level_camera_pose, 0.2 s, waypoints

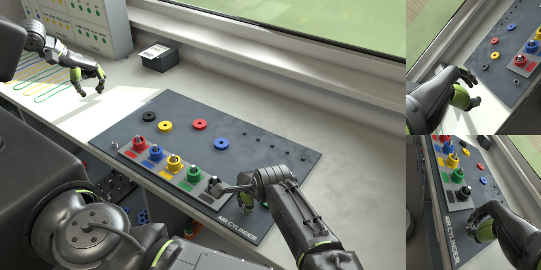R 90 676 518, 0 100 -2, -13 2 99, 9, tips 15 33 124, 24 59 125, 6 56 126, -10 41 59, -21 40 53. L -353 550 862, -1 100 -1, -84 -1 -54, 31, tips 15 -24 124, 24 -70 125, 6 -70 125, -10 -40 66, -21 -39 60. Base. Camera 709, -2 65 76, 100 2 0
R522669379500600498487502599009t500500500i500500500m500500500r500500500l500500500 L412638466499600499416499446031t500500500i500500500m500500500r500500500l500500500 B500500500

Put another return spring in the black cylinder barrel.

R522664380500600499486501599000t500507498i499497499m500496498r500501499l500501499
